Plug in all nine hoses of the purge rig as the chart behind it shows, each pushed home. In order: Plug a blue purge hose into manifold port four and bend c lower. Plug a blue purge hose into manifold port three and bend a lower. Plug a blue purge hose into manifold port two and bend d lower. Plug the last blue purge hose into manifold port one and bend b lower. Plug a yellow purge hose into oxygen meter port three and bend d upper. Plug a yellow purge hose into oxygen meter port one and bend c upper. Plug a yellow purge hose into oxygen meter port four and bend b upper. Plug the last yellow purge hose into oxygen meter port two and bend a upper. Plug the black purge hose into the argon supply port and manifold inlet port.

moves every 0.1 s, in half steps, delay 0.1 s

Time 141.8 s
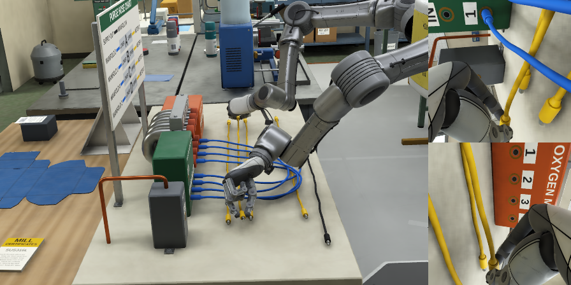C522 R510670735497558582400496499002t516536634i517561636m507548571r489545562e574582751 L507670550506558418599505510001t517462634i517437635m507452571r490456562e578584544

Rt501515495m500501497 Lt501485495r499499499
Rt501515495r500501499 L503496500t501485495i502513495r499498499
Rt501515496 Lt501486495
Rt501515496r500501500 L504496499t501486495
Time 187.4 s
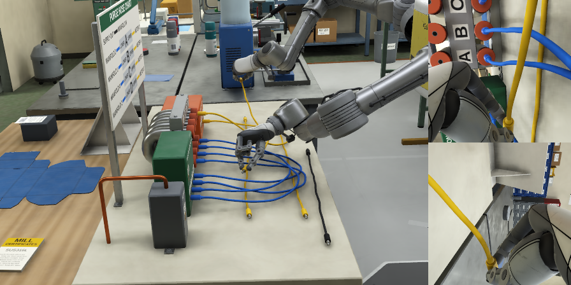C522 R518650795493561579400496495001t516538635i518561636m507549568r489547560e609565792 L513669620471558424594505467002t516466635i518444635m507452568r489453560e574615569

R531546518504504502500t495517494 L537506501500480500500t504466486
R533550518504504502500t495517494e493528498 L537506501500480500500t504466486
R533554518503504500500t495517494 L537508501500482500500t504466486
R531556515504504499500t495517494 L534510501499484499500t504466486e504518524
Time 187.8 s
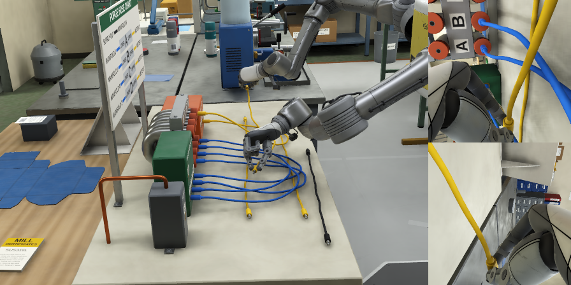C522 R525661800495559581400495498001t516538635i518562636m507549568r489547560e609571792 L521671620482558420598505481002t516466635i518444635m507452568r489453560e576621573

R525556512t495517494e496546498 L527514499499486499500t504466486e504516521
R518554508t495517494e501552501 L520518501500490500500t504466486e505518517
R511546503t495517494 L514522500t504466486e505516511
R507534502t495517494 L509520497500498500500t504466486
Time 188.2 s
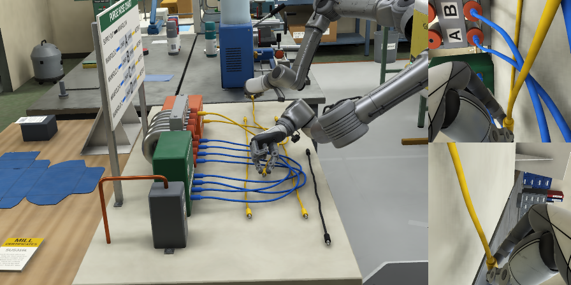C522 R529672803497558582400496499001t516538635i518562636m507549568r489547560e609579793 L526674620489558419599504490002t516466635i518444635m507452568r489453560e576623575

R504520499t495517494 L503516497t504466486
R503512497t497510497i501490497 L501512499t502479493i503518492
R501506499t499502500i500498500 L503506500t500496499i500503499
R501502499t500499500i500501500 L503504497t500501500i500499500
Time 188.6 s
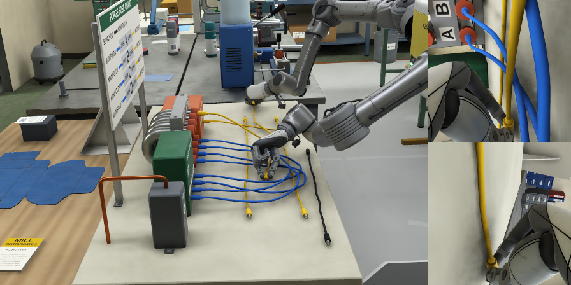C522 R530678803497558582400496499001t516538635i518562636m507549568r489547560e608583792 L527678621490558419599504491002t516467635i518444635m507452568r489453560e577625576

R503504500 L502504496
R503504500t500500499i500501499 L500506497i501500500
R501504499t500500499 Lt500500499
Rt500497500i500503500 L503504497t500503499i500497499
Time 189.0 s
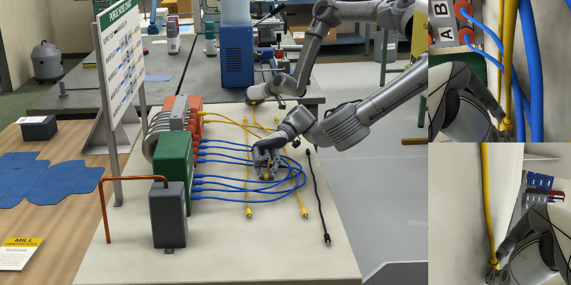C522 R530679803497557582400496499005t516535635i518564636m507549568r489547560e608584792 L527679621490558419599504491006t515469635i518442636m507452568r489453560e578626577

Ri500503500 L501504499500500500500t500502499i499492499m500499503r500502504
R501504499t500501500i499498500m499498512r500497511 L500504497t501489498i501508497m500501511r500504511
R503504500i499495500 Lt502476494i503521493m500502508r500503507
Rt500501500i500495500r500498509 L502502496t504466488i506532486m500501502r500500501
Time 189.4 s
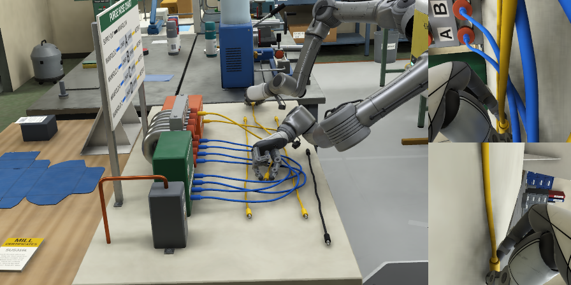C522 R530679803497557582400496499006t516534634i518566636m507548570r489546563e608584792 L527679620490557419599504491009t515471634i518438634m507452572r489455565e578626577

Ri501494500 Lt504467488i506529486m500500497r500500497
Rt501510498i502491497r500500499 Lt504468487m500500497r500500497
Rt502522492i503480491m500500497r500500497 Lt504468488m500500497r500499497
Rt504532486i506471485 Lt504468487m500500497r500499497
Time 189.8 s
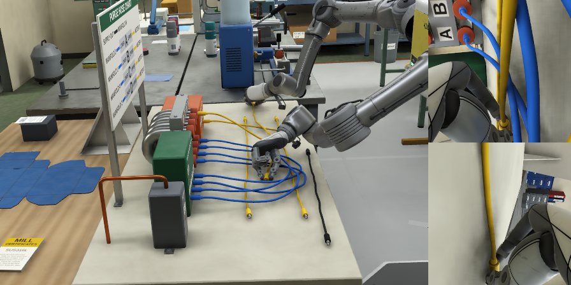C522 R530679803497557582400496499003t516535635i518561636m506547580r489544571e608584792 L527679620490557419599504491003t516467634i518444635m507453574r489456565e578626577

Rt504533486i506473486m501500496r500500497 Lt504468488i506528485m500500497r500499497
Rt504532487m501500497r500500497 Lt504468488m500500497r500499497
Rt504531487m500500497r500500497 Lt503468488
R500502500t504531487m500500497r500500497 L500500497t503468488m500499498r500499499
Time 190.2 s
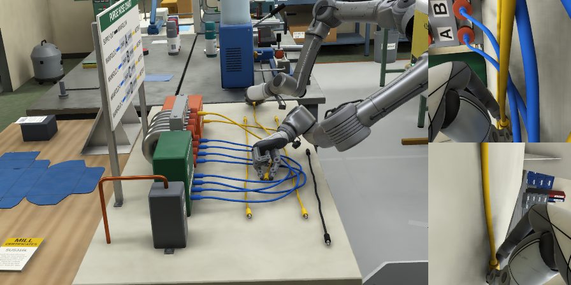C522 R530679803497557582400496499001t516536634i517560635m507547576r489544567e608584792 L527679620490557419599504491003t516467634i518443635m507453570r489455562e578626577

R501496499t504532487m500500497r500501497 L500494497t503468488r500499499
R503486500t504532487m500500497r500501497 L500486497t503469487m500499499
R501472499t504532486m500500497r500501497 L501472499t503474490i505524488m500499499
R503462497t503526490i504478490m500500497r500501497 L503464497t501482494i503516493e483468500
